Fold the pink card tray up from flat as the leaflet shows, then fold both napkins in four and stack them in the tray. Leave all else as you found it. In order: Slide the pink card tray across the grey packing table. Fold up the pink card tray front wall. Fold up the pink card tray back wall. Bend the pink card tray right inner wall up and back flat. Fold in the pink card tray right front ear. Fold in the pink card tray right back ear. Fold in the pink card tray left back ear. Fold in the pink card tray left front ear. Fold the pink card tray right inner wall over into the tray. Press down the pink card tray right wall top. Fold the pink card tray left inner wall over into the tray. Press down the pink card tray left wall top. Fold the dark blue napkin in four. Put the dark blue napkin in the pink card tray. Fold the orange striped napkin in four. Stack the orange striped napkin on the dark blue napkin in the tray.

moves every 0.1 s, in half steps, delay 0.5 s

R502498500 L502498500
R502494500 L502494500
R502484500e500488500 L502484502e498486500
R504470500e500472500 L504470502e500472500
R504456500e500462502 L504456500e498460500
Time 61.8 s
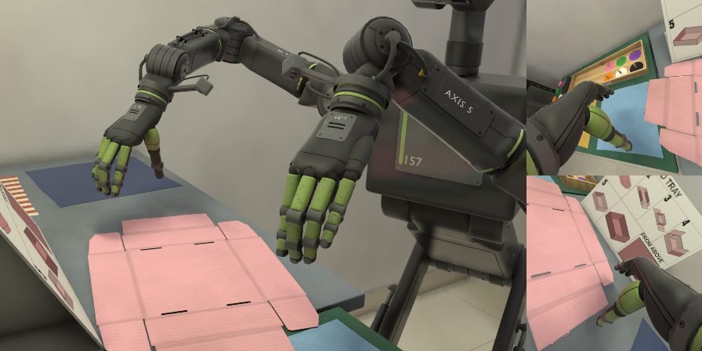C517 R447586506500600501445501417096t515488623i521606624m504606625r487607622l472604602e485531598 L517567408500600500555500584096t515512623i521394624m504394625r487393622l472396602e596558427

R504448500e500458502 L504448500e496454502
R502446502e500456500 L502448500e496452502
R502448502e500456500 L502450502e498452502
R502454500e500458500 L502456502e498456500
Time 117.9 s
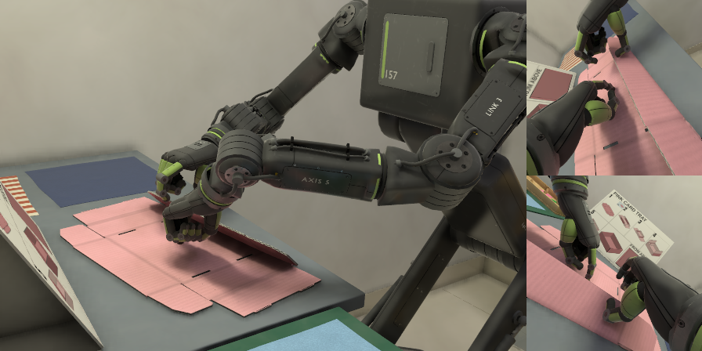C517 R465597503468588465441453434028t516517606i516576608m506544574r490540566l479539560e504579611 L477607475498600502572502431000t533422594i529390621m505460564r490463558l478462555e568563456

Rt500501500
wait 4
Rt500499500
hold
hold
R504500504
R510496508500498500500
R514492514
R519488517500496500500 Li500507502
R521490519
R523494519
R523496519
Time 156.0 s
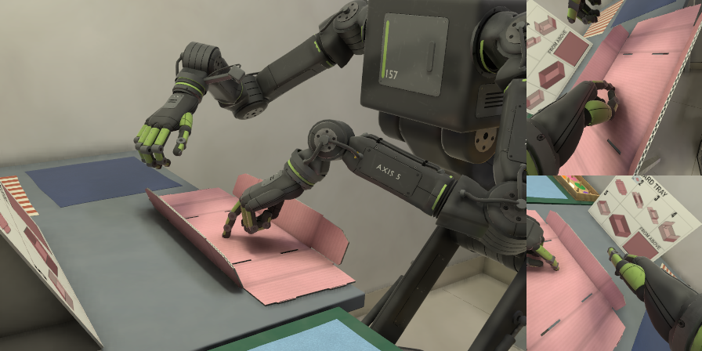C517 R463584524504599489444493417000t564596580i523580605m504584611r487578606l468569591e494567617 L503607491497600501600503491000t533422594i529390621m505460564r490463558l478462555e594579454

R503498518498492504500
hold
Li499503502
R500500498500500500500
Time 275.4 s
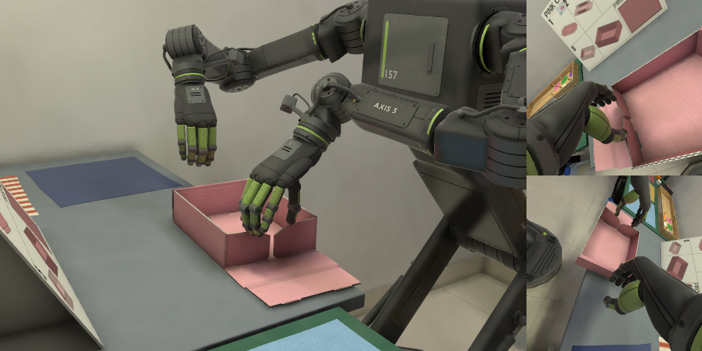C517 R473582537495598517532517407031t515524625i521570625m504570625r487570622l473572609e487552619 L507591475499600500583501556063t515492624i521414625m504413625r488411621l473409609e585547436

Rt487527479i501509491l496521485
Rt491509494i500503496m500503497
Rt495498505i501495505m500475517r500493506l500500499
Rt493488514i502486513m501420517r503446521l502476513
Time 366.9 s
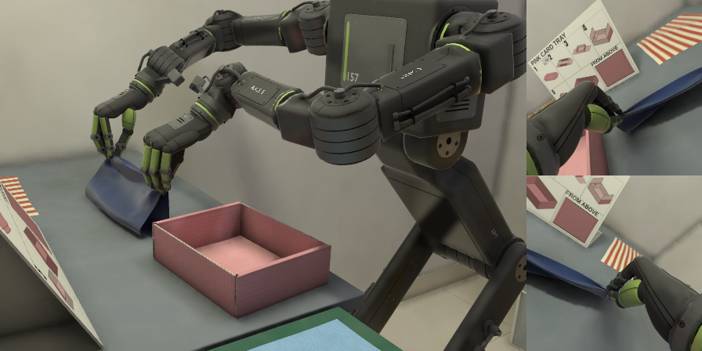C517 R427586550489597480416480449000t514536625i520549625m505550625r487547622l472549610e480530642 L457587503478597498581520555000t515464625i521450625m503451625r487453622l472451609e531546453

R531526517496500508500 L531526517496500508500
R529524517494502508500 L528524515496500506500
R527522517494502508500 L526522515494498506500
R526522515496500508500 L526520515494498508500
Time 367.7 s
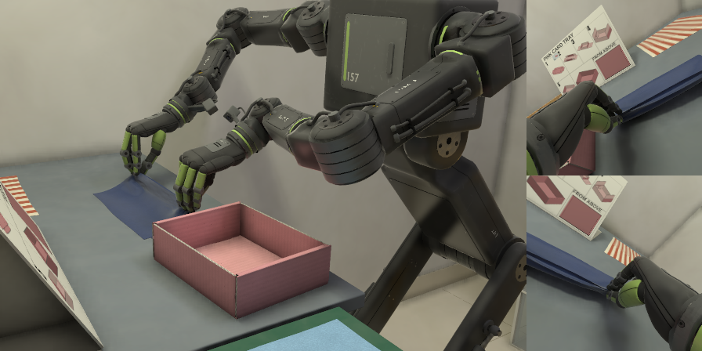C517 R438598558476593473419465453000t514536625i520549625m505550625r487547622l472549610e487528649 L469598510466594490577534554000t515464625i521450625m503451625r487453622l472451609e533555457

R518510509498500502500 L518510509e498506512
R512506506 L512508506498500502500
R508504504 L506504502
hold
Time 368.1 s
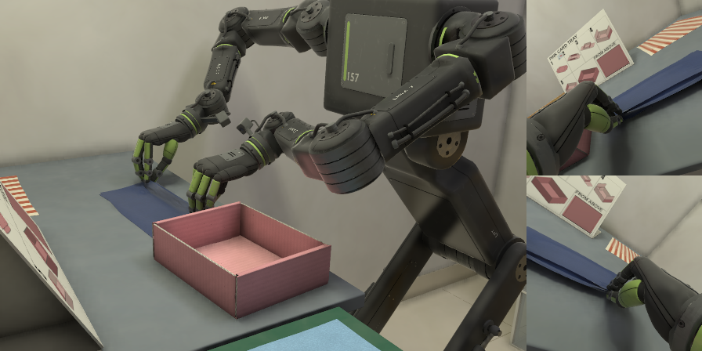C517 R443602561471591470421460454000t514536625i520549625m505550625r487547622l472549610e489528650 L473602514461591486575540553000t515464625i521450625m503451625r487453622l472451609e533559460

hold
hold
hold
hold
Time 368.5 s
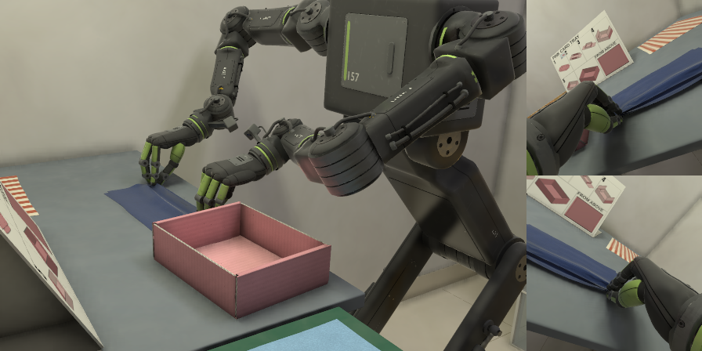C517 R446604562470590469422458455000t514536625i520549625m505550625r487547622l472549610e489528650 L476604515459590485574543553000t515464625i521450626m503451625r487453622l472451609e533561462

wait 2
R502502500 L502500500
R502500500t503526489i499489495m499497497r500503501l499504500 L504498500t502476490i498512494m501503497r500496500l499496500
R504498500t502508496i501504500m499507500r500508500l498511501 L504496500t501493496i500497499m501492499r500489500l498490501
R504494502t501492499i501510499m499514500r500519500l499518501 L504494500t500508499i500486500m501487500r499478502l500480500
R506488502t501487500i501518501m500516501r500515500l500515500 L506490500502500498500t500512500i501483500m500485500r500485500
R508486502502500500500t500485501i500517500r501509500 L508486502t499514502i500485500m500486501r501491499
R506484502502500498500t500493500i500509500r500506500l501505499 L508484502502500498500t500506501i500493500m500493501r501496499l501495500
R506482502502500498500t500498500i500501499m500501500 L506484504502500498500i500499500l500498500
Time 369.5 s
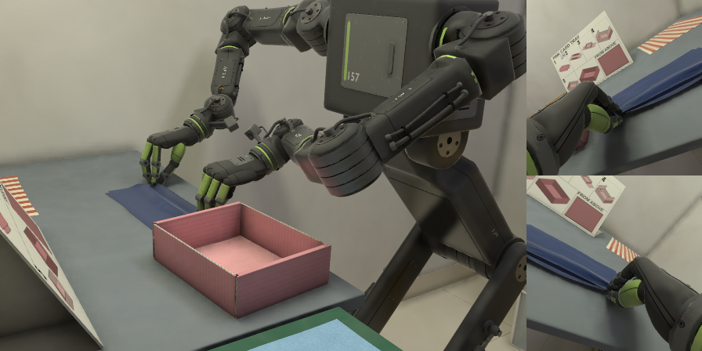C517 R446604563470590469421458455000t514536625i520550625m505551625r487548622l472550610e490528650 L477604516459590485574542553000t515464625i521450626m503451625r487453622l472451609e533561463

R506476502504500494500i500499500 L506476504504500494500
R506470502506498490500 L506470502506502490500
R506466500506498490500t500501500 L506468500506502490500
R504468500506498490500 L506470502506502490500
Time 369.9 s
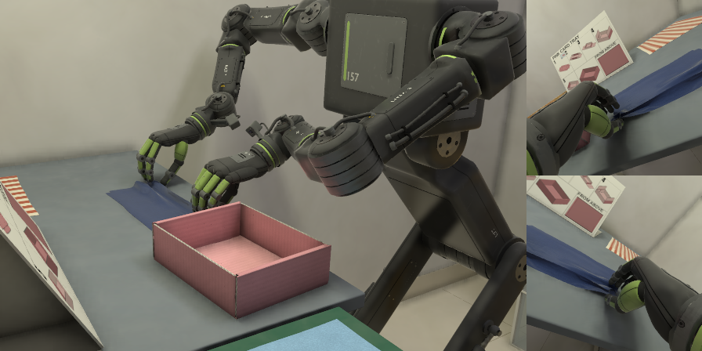C517 R447603563470590469421459454026t515527624i521567626m504568625r488565622l471567610e491526651 L477603516460591486574541553025t515473624i521433625m504434625r487434622l472431609e533561462

R504478500 L504480500e494488498
R502490500502500498500 L502492500502500498500e494492500
hold
hold
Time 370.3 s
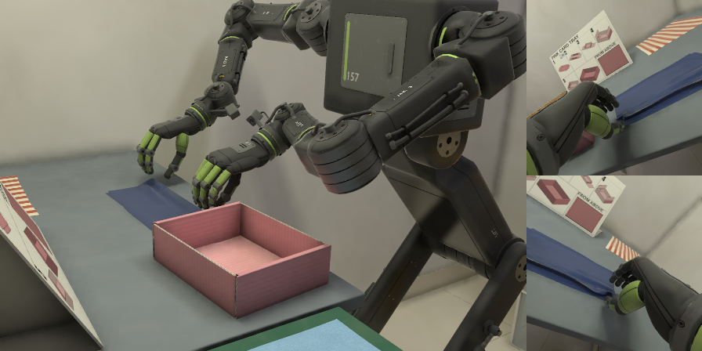C517 R448598564475593472420464453029t515525624i521569625m504569625r487569622l472570609e493523653 L479598517464593488576536554028t515475624i521432625m504431626r488431622l472429609e533560461

hold
hold
R504498498
hold
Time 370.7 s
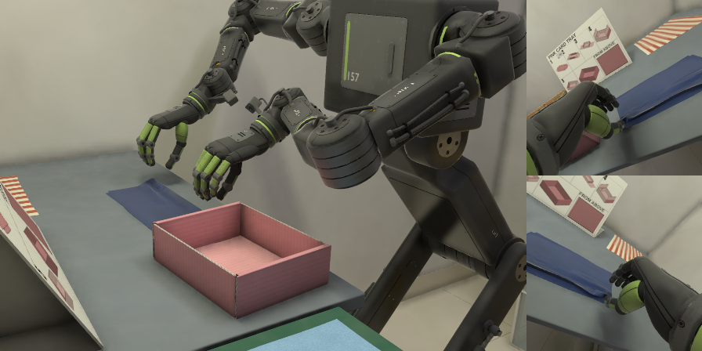C517 R449594564480595475418469451028t515525624i521568625m504569625r487569622l472570609e494520654 L479594517469595491578531554028t515475624i521432625m504431626r488431622l472429609e532557460

hold
R502498498
hold
hold
Rt500499501i500502501
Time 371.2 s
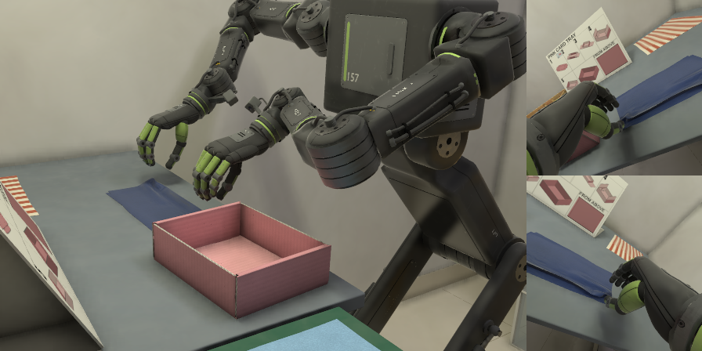C517 R449594564480595475418469451028t515525624i521568625m504569625r487569622l472570609e494520654 L479594517469595491578531554028t515475624i521432625m504431626r488431622l472429609e532557461

Rt500491502i501511502m500506501r500495497l501499499
Rt500478502i502523502m501518502r501479484l503487495
Rt500469499i502531499m502530501r502473467l506472480
Rt500472497m502530499r503479455l506472463
Ri501514497r501492463l502483461
Rr501499483
hold
Rr500500498
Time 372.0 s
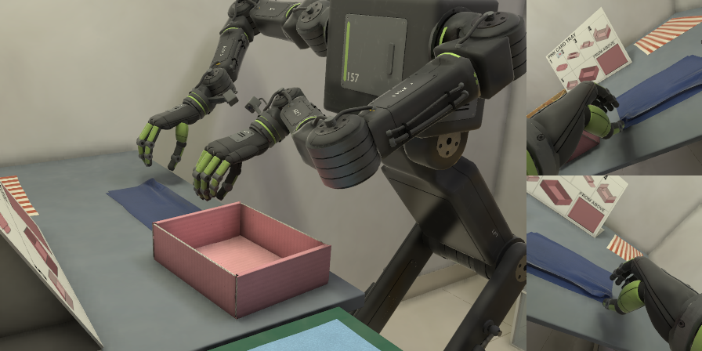C517 R449594564480595475418469451048t515516626i522581628m504576627r487560616l473566608e494520654 L479594517469595491578531554028t515475624i521432625m504431626r488431622l472429609e532557461

R500498496502496500500t500516501i500488500m500489499r500501497l500501496 L502498500500504500500t500504500i500496500m500496500r500496500l500496500
R496496490502490500500 L500496504500510498500
R489494480504482498500t500514501i500489500m500489500l500501498 L498496506498518496500t500503500
R483492474506474496500t500512500i500489500m500488500 L496494510498524494500
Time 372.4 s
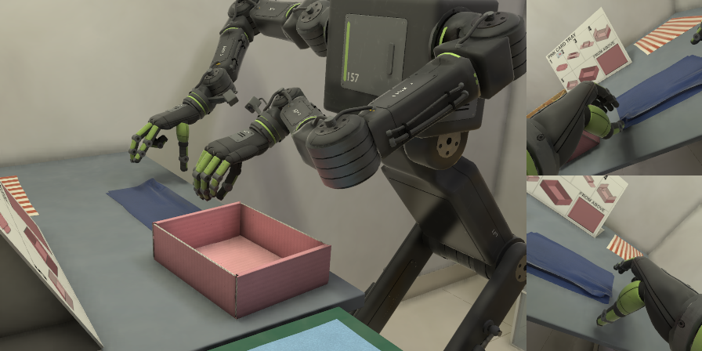C517 R449594564480595475418469451096t515488623i523605625m506606626r490540569l479537565e494520654 L479594517469595491578531554028t515475624i521432625m504431626r488431622l472429609e532557461

R481490471506468496500t500513500i500487500m500488500 L494494512496530492500
R481490469506466498500t500512500i500489500m500488500 L494494512496532492500
R481490469506468498500t500510500i500489500m500488500 L496494512498530492500e497472482
R481490469506468498500t500502500i500495500m500489500 L496494514498530492500
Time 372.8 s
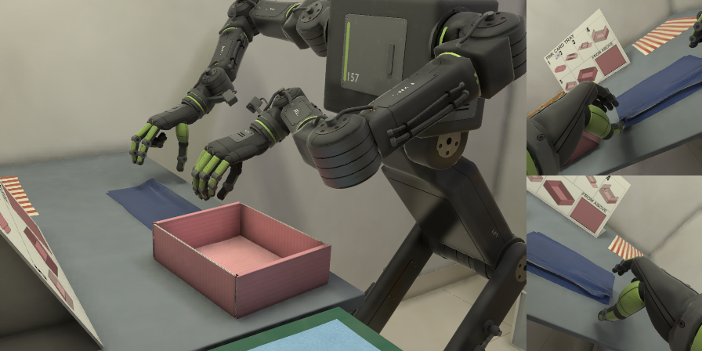C517 R449594563481595475420470448080t515500624i523594626m506597625r490540567l479538560e494520654 L479594518469595492580530551034t515478624i521429625m504428626r488428622l472426609e532557460

R481490469506468496500t500502500i500495500m500495500 L494494512496532492500
R481490469506468496500i500498500 L494494512498532492500
R483490466506466498500t501511498i500494499m500496499r500500498l500501498e467520471 L496492514498530492500
R485490466506466498500t500505499i500497499m500497499r500500499l500500499 L496492514498530492500
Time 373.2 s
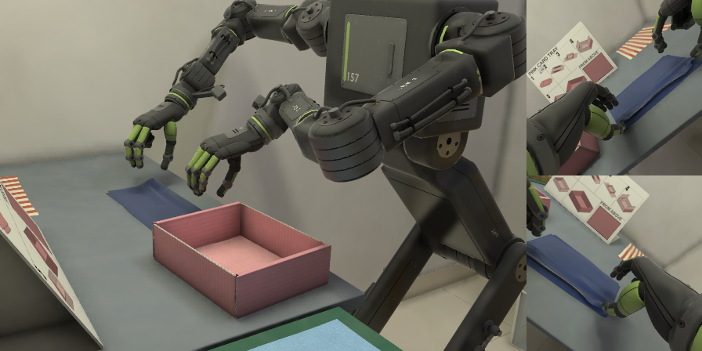C517 R445593558489597476433475430051t515515625i523580625m506583625r490540566l479539560e491523652 L478594520473596496591527532036t515478624i521428625m504427626r488427622l472426609e532553456

R487492468506466498500t501513497i500494499m500493498r500500498l500500498 L496494514496530492500
R491496470508466498500t499496501i500503501m500502501r500500501l500500501 L494496512496530492500
R495496470506466500500 L492496514496532494500
R501500470506466500500 L490498514494532496500e490474504
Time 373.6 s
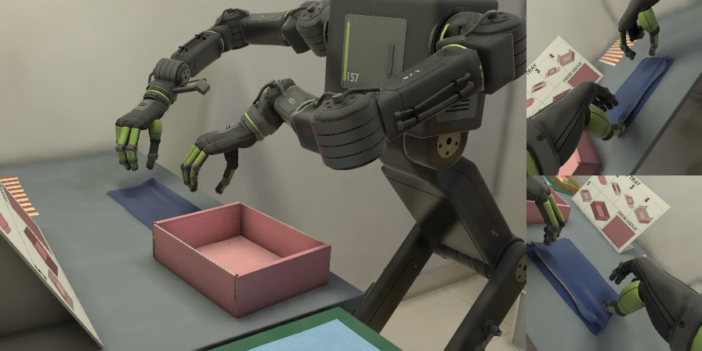C517 R440592551497598479450481415039t515519625i523573625m506574625r490540566l479539560e485529647 L476593524479598499597521509036t515478624i521428625m504427626r488427622l472425609e532548452

R505502472506468502500 L488502516492530496500e488472504
R505502472506468502500 L488502516492530496500
R503504474506468502500 L488500516494532496500
R503504472506468502500 L488500516494532498500
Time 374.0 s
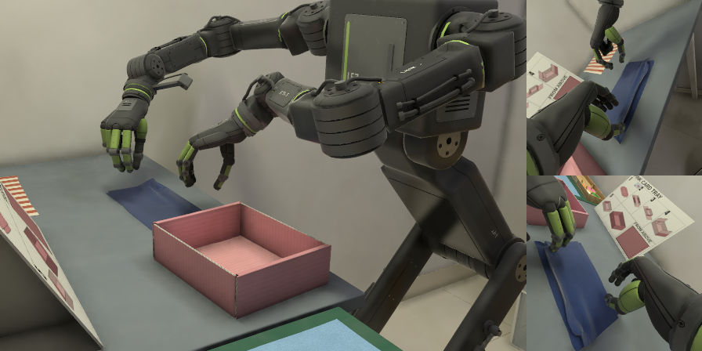C517 R437591544504599484473486405025t516529623i523568625m506569624r490540565l478539558e478534639 L475592527485599500598515487036t515478624i521428625m504427626r488427622l472425609e532543451

R505504472506466502500 L490502516492530498500
R505502472506466502500 L490502516492530496500
R507504474506468502500 L488502516494532496500
R511506476506468502500 L484502516494532498500
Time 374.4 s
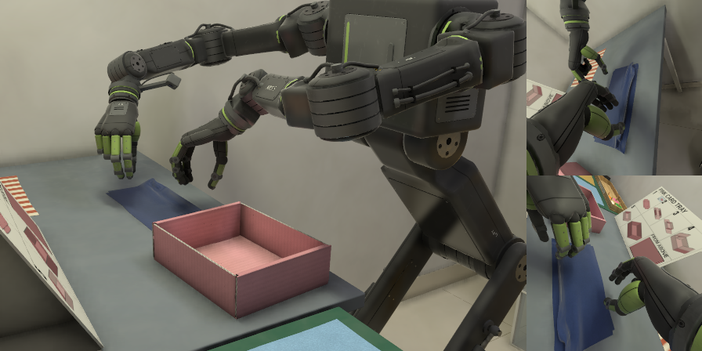C517 R437592539507599490498490400036t514522624i523572626m506573625r490540566l478539559e472539630 L472593530489599497592510463036t515478624i521428625m504427626r488427622l472425609e529538452

R519506479506468502500 L480502515494530500500e489502522
R530508483504468502500 L472502515494530502500e491518524
R530508487502470502500 L474504513496528504500e491526526
R526504491500476502500 L480504511496522504500e495524520
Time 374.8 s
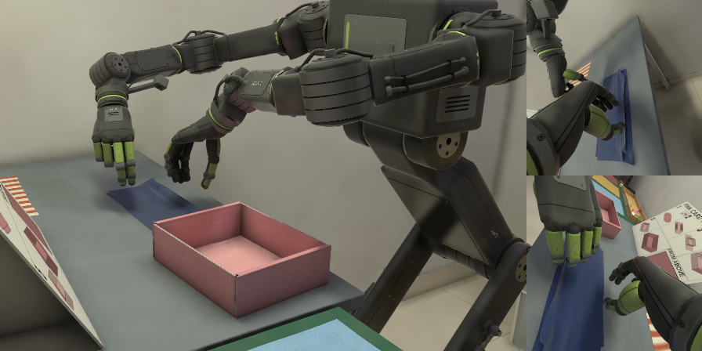C517 R437593533508600497523495403036t514522624i523572626m506573625r490540566l478539559e466542619 L469594534490599494581504442036t515478624i521428625m504427626r488427622l472425609e527533454

R518502493500486502500 L488502506498514502500e496514514
Le498508508
hold
hold
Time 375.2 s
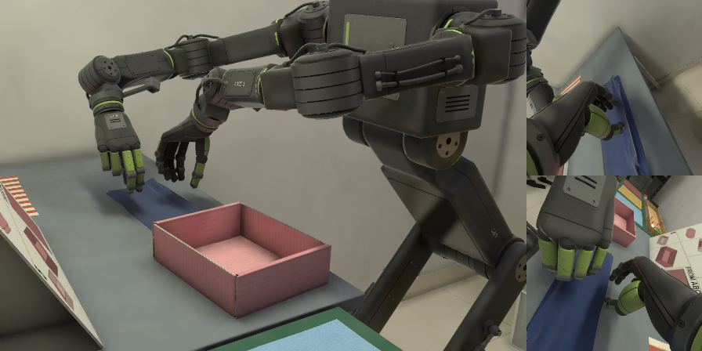C517 R441595529507600502546499411036t514522624i523572626m506573625r490540566l478539559e463544610 L464594537490599492565501424036t515478624i521428625m504427626r488427622l472425609e524533459

hold
R502506502 L500506498
R504516502 L498516498e502524506
R504522502500500502500 L496522498500502498500e504532508
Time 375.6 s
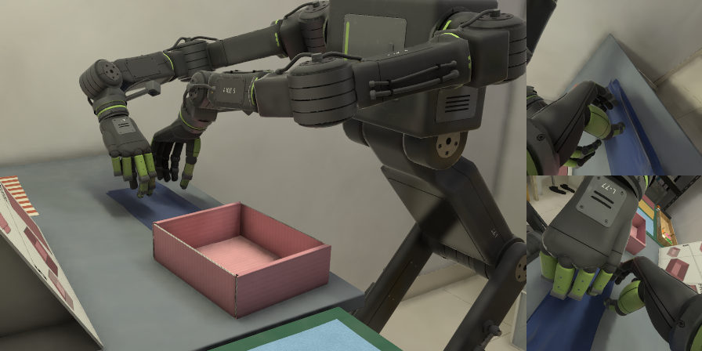C517 R444596527505600503556500417036t514522624i523572626m506573625r490540566l478539559e463544607 L461595539487599491557500418036t515478624i521428625m504427626r488427622l472425609e524536462

R504522502 L496520498502500498500e504532510
R504518502498500502500 L498516500e504528508
R504514502 L500514500e504526508
R504512502 L502510500e504524508
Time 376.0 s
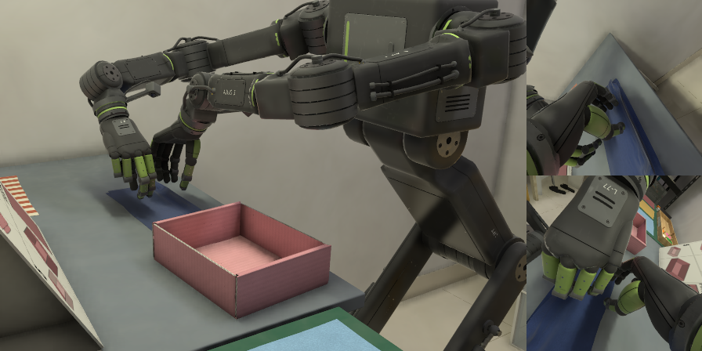C517 R444597528506600503556500417036t514522624i523572626m506573625r490540566l478539559e463545607 L460597539487599491557500418036t515478624i521428625m504427626r488427622l472425609e524537462

R502508500 L502508500e504520506
R502508498 L502510498e502514506
R502508498 L502508498e502508504
L502502500
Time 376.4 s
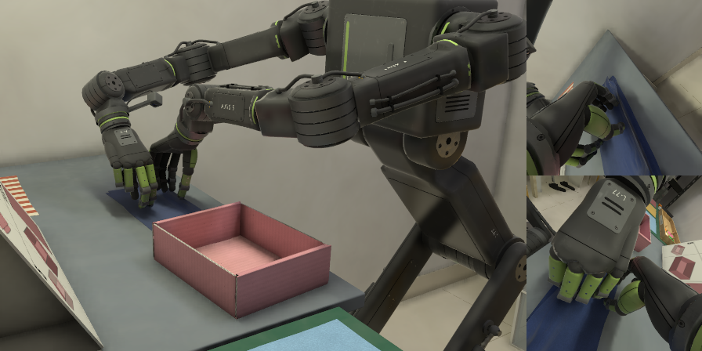C517 R444602528504600503556500417036t514522624i523572626m506573625r490540566l478539559e464547608 L459602538489599492557500418036t515478624i521428625m504427626r488427622l472425609e525543463

hold
hold
L504498500
R502498500
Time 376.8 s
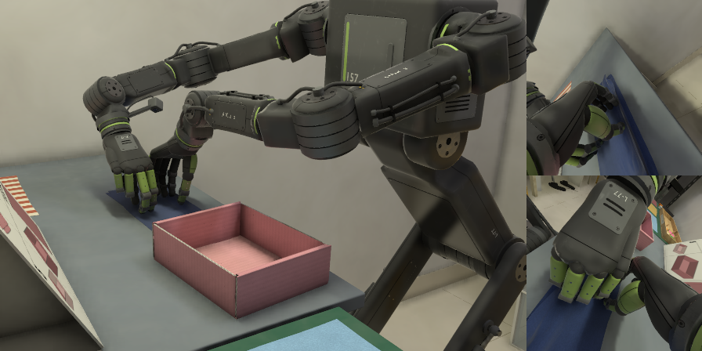C517 R444605528504600503556500417036t514522624i523572626m506573625r490540566l478539559e464548608 L459604538489599492557500418036t515478624i521428625m504427626r488427622l472425609e526548464

R504500500 L504502498502502500500
R504502502498500502500 L504506498504502500500
R504504502 L502508500506500500500
L502506500506500502500
Rt501499500m501500500
R502504500500500500500
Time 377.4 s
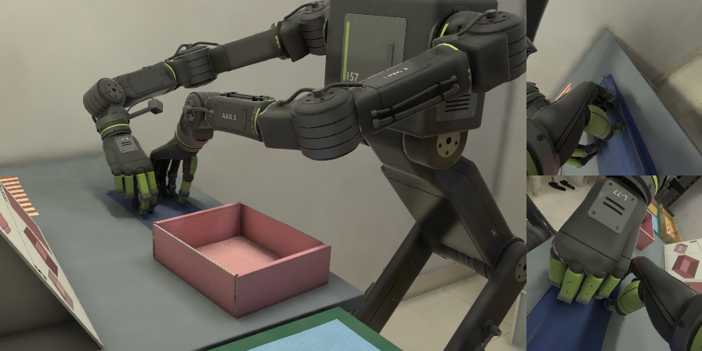C517 R444605528504600502556500417036t514522624i523572626m506573625r490540566l478539559e464548608 L459605538488599492557500418036t515478624i521428625m504427626r488427622l472425609e526548464

hold
Lt501499500
Rt501504500i500494500m500495500 Lt501494500i500505500m500506500r500506500l500505500
Rt501505500
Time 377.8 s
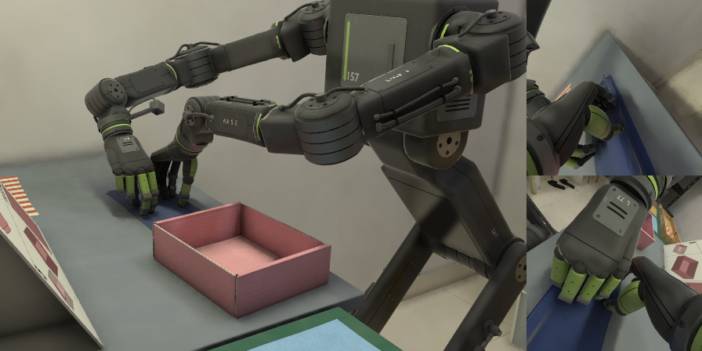C517 R445606528503600501556499417036t514522624i523572626m506573625r490540566l478539559e465548608 L459605539488599496556503417037t514480624i521428625m504427626r488427622l472425609e527550464

Ri500494500m499495500 Li500505500m500506499r500506500l500505500
Rt500504500i500494500m500495500 Lt501494500i500505500m500506500r500506500l500505500
Rt500504500i500494500m500495500 Li500505500m500506500r500506500l500505500
Rt500504500i500494500m500495500 Lt501494500i500505500m500505500r500506500l500506500
Rt500505500i500494499m500495500 Lt500493500i500505500m500506500r500506500l500506500
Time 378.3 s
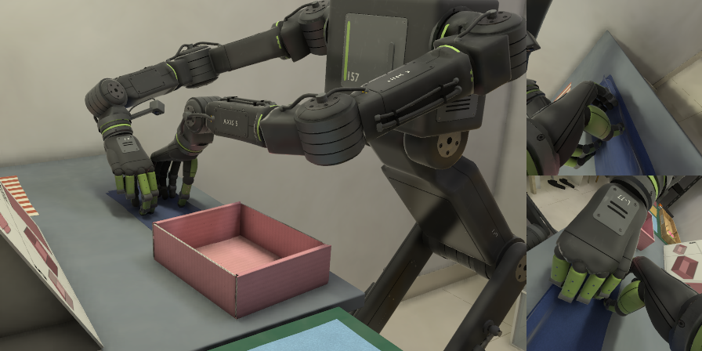C517 R445606528503600501556499417035t515522624i523571626m507571625r490540566l478539559e465548608 L459605539488599496556503417035t514479624i521429625m504429626r488428622l472427609e527550464

Rt500505500i500493499m500495500 Lt500493500i500505500m500506500r500506500l500506500
Rt500505500i500494500m500495500 Lt501492500i500506500m500506500r500506500l500506500
Rt500505500m500495500 Lt501492500i500506500m500506500r500506500l500506500
Rt500505500i500494500m500495500 Lt501491499i500506500m500506500r500506499l500506500
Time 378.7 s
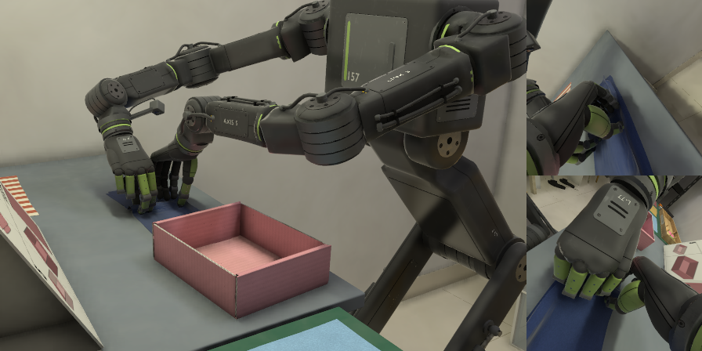C517 R445606528503600501557499417022t515526624i523563626m507564625r490540566l478539559e465548608 L459605539488599496556503417024t515476625i521436625m504437626r488437622l472434609e527550464

Rt500505500i500494499m500495500 Lt501490499i500506500m500506500r500506499l500506500
Rt500506500i500493498m500495500 Lt501490499i500507499m500506500r500505500l500506500
Rt500506500m500495500 Lt501490499i500506498m500504499
Rt500502499m500494500
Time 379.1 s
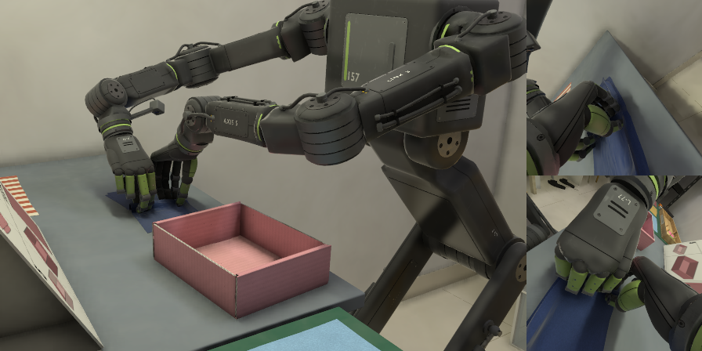C517 R445606528503600501556499417011t515531625i524556626m506558625r490540566l478539559e465548608 L459605539488599496556503417013t514472625i521442626m504444626r488444622l472441610e527550464

Rt500509497i498496499m499496498 L504508498t502483495i499507498m500505498
Rt501521493i496491497m499491495r500500497l501500498 Lt504471489i499512495m501508496
Rt503531487i495486494m498488492 Lt505463484i498516493m501510495
Rt503533486i495485493m498486492r500500497l501500497
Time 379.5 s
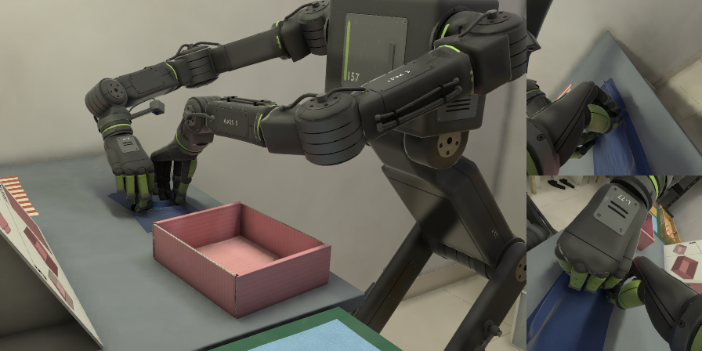C517 R445606528503600501556499417001t515535625i524550626m507552625r490540566l478539559e465548608 L459605539488599496556503417001t514466626i521449626m504451626r488452622l472449610e527550464

R502504502r500500497
Rl500500498 L504506498
Ri495484493r500500497l500500498
Rr500500497l500501498
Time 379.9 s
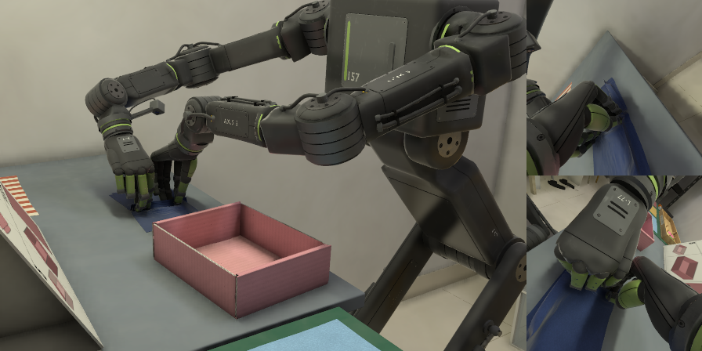C517 R445606528503600501557499418000t515535625i524550626m507550626r490540565l479539559e465548608 L459605539488599496556504417000t514465626i523451625m503451626r488453622l472451610e527550464

Rl500501498
Rt503533485r500501497l500501498
Ri494486494l500501498
Rl500501498
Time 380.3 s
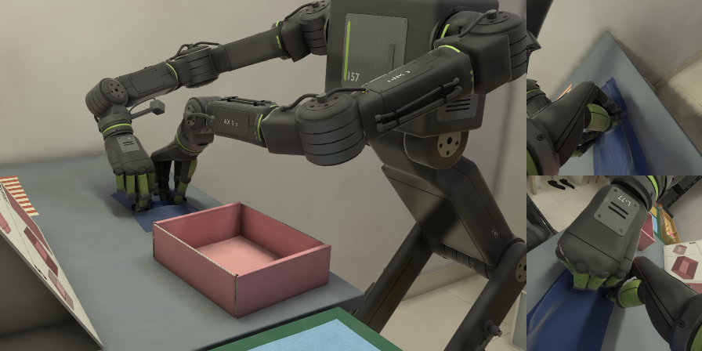C517 R445606528503600501556499417000t515536625i523550626m506551626r490540562l479539556e465548608 L459605539488599496556504417000t513464626i521452625m502452626r488453622l472451610e527550464

Ri495485493r499501499
Ri499484493
Rr499501499
Rr500501499
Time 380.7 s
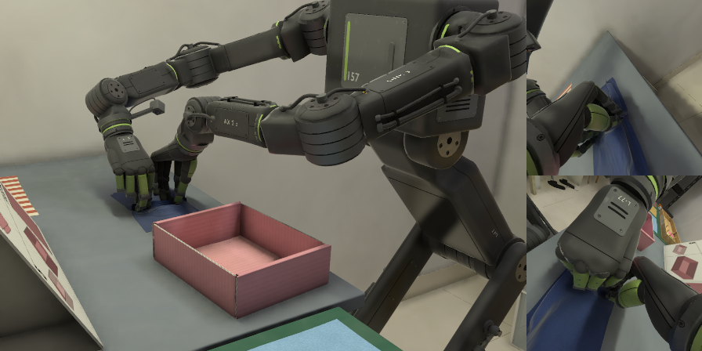C517 R445605528503600501556499417000t516535625i526549625m506551626r491541558l479540553e465548608 L459605539487599496556504417000t513464626i521452625m502452626r488453622l472451610e527550464

hold
hold
hold
R502498500 L502500498
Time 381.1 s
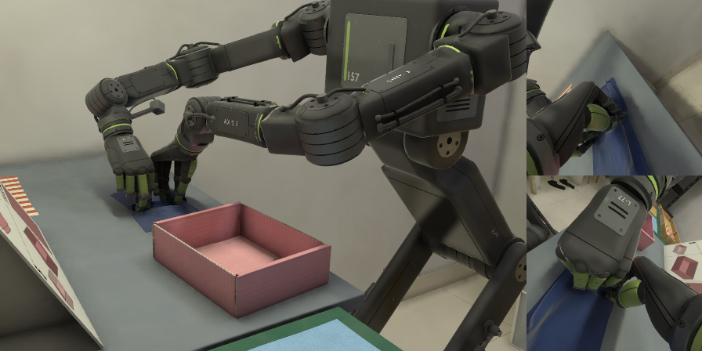C517 R445606528503600501556499417000t515536625i524550626m506550626r490542557l478541551e465548608 L459605539487599496556504417000t513464626i521452625m502452626r488453622l472451610e527550464

R502490500 L502492500
R502482498 L502482500
R504472498 L504474502t505469487i498514494m503509495
R506466498 L504468502t504477492i498510496m503507496
R504466498 L504466502t503481494i499508497m502506497
R504460496e494482500 L502462500
R502454494e492478498 L502456498
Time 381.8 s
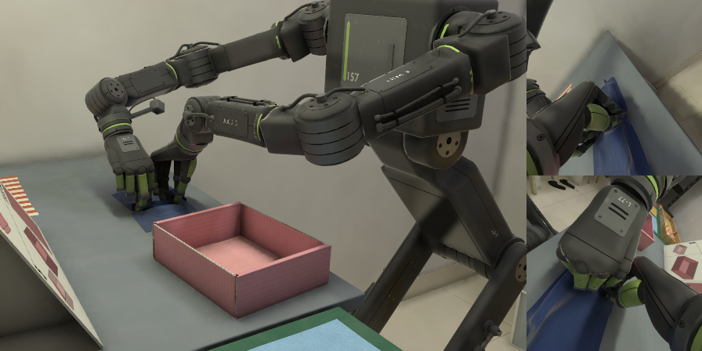C517 R445605528503600501556499417000t515536625i524550626m506551626r490543556l478541551e465548608 L459605539488599496556503417000t513464626i521452625m502451627r488453622l472451610e527550464

R502452496 L502452498
R504452496500498500500 L504452500500498500500
R504450496 L504454500
R504452496 L504452498
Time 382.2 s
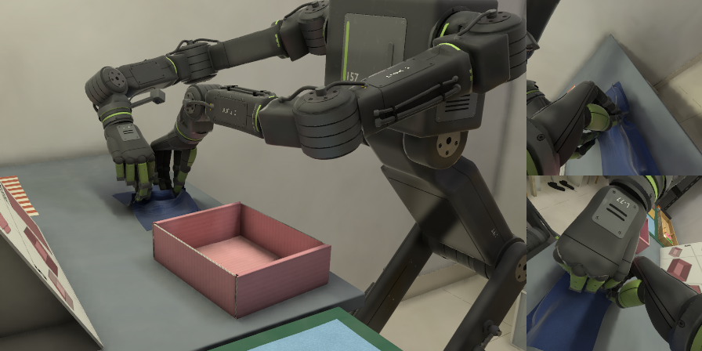C517 R445599528503600501556499417000t515536625i524550626m506551626r490543556l478541551e464546609 L459599539488599496556504417000t513464626i520452625m503451627r488453622l472451610e526547463

R506452492 L506452494e496466492
R508450486500498500500 L508452490e498454486
R511448480 L512450484500498500500e501450480
R513448478 L513450480e503460482
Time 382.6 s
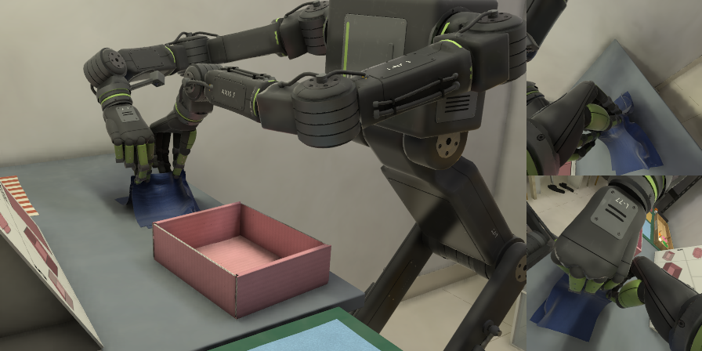C517 R445589527503600501557499418000t515536625i524550626m506551626r490543556l478541551e463542609 L459590539488599496556504417000t513464626i521451625m503451627r488453622l472451610e525542462

R513448476500498500500 L513450478500498498500e506472484
R513448476 L513450478e507472482
R517456471500498500500 L517456471500498500500t504479493i499509496
R521460463 L519460467500498500500t503481494
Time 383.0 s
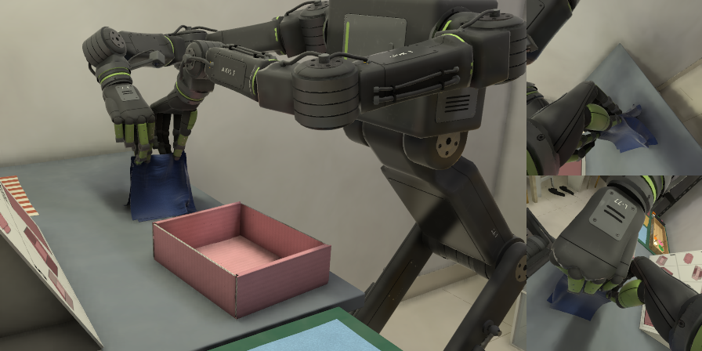C517 R446579525503600501557499418000t515536625i524550626m506551626r490543556l478541551e462538608 L460579538488599496557504418000t513464626i521451625m503451627r488453622l472451610e524535459

R523464457500498500500 L523464459500498500500
R525468453500496500500 L523468453500496500500
R527470451500496500500 L525470453
R527472453e495484460 L525472455500498500500
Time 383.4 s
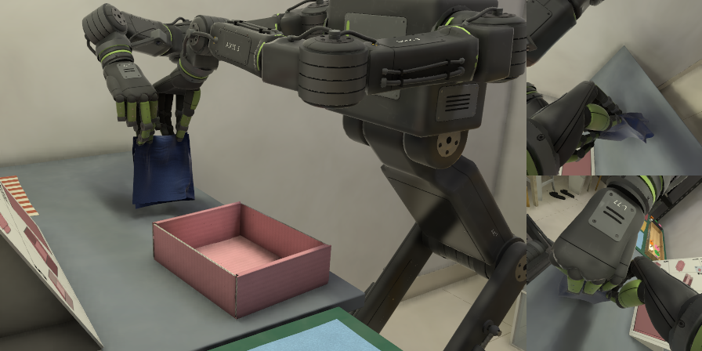C517 R448569521503600501558499419000t515536625i524550626m506551626r490543556l478541551e460534604 L462569533488599496558503418000t513464626i521452625m503451627r488453622l472451610e526527455

R521476463500498500500e497486468 L521476463500498500500
R515482474e497488472 L515482476e511502482
R510490488 L508490488e506510494
hold
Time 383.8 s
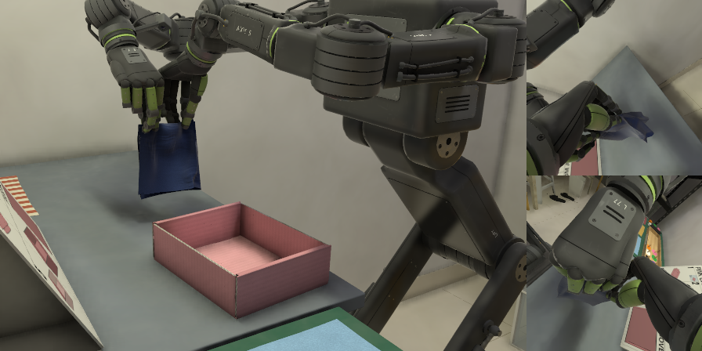C517 R453561512503600501560499420000t515536625i524550626m506551626r490543556l478541551e458532596 L466561524488599496559504420000t513463626i521451625m503451627r488453622l472451610e531523447

hold
hold
hold
hold
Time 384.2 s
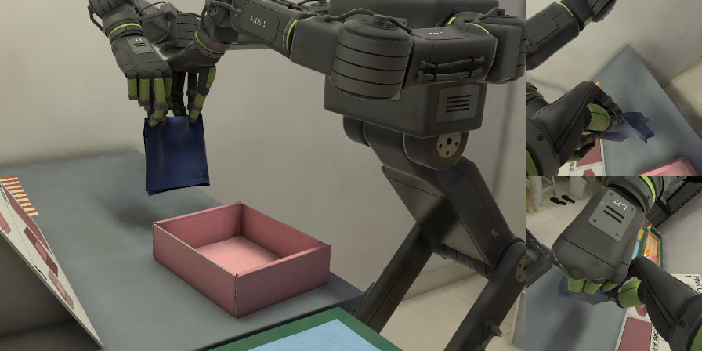C517 R457556504503600502561499421000t515536625i524550626m506551626r490543556l478541551e457529589 L470556516488599496561504421000t513463626i521451625m503451627r488453622l472451610e536522441

hold
hold
L504498500
hold
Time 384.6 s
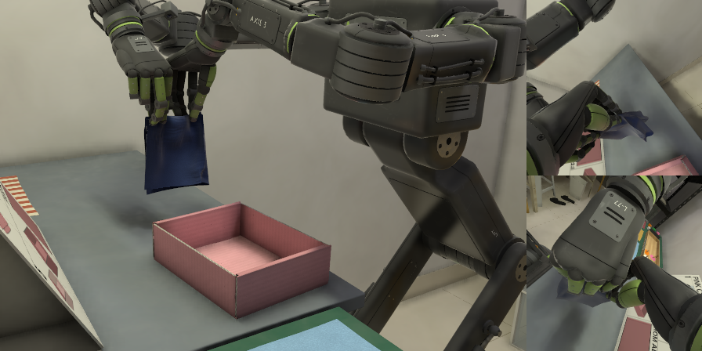C517 R457556503503600501561499421000t515536625i524550626m506551626r490543556l478541551e457528588 L470556516488599495561504420000t513463626i521451625m503451627r488453622l472451610e536523441

hold
hold
hold
hold
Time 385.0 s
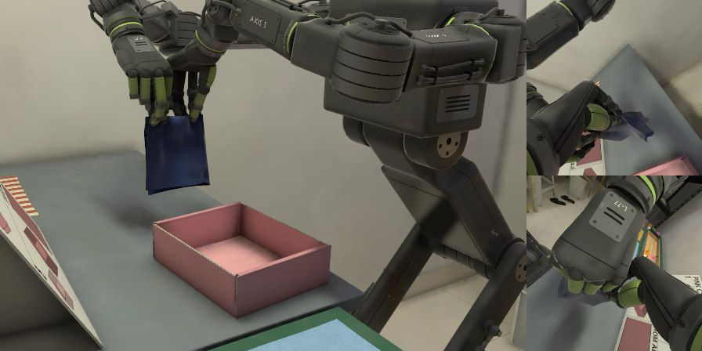C517 R457556503503600501561499421000t515536625i524550626m506551626r490543556l478541551e457528588 L470556516488599495561503420000t513463626i521451625m503451627r488453622l472451610e536523441

hold
hold
hold
hold
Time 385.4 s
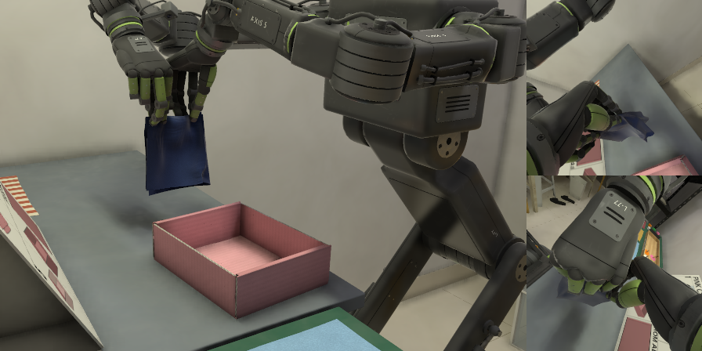C517 R457556503503600501561499421000t515536625i524550626m506551626r490543556l478541551e457528588 L470556516488599495561503420000t513463626i521451625m503451627r488453622l472451610e536523441

hold
R504508492 L504508494500498500500
R506520486500498500500 L508520488
R509532480 L509532480
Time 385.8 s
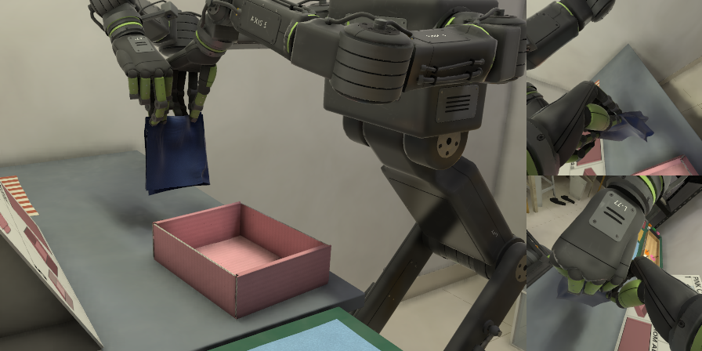C517 R457556503503600501561499421000t515536625i524550626m506551626r490543556l478541551e457528588 L470556516488599495561503420000t513463626i521451625m503451627r488453622l472451610e536523441

R511540474 L509540474
R511544472 L511544474500498500500
R513542472500498502500 L513542472
R521532467 L521532469
R527518465 L529520465
